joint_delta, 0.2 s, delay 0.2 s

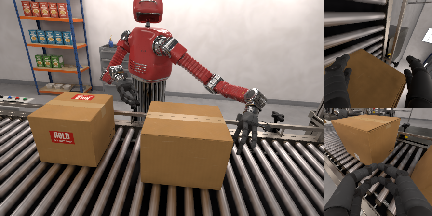R joints 39 -3 -65 102 43 -56 85, 343 307 198, 8 88 -48, 100 -10 0, 0, tips 18 -8 146, 18 5 147, -18 6 146, -18 -6 146. L joints -36 47 75 70 -94 63 -33, 202 883 174, 75 27 -60, 45 46 77, 126, tips 18 74 147, 18 -74 147, -18 -74 147, -18 74 147. Torso joints 535. Camera 840 1116 622, -60 -67 -44, -76 65 5

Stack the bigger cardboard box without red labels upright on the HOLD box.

R508497504510497488508500t500502499i500496498m500495498r500505498 L455507496508543473507500 T470
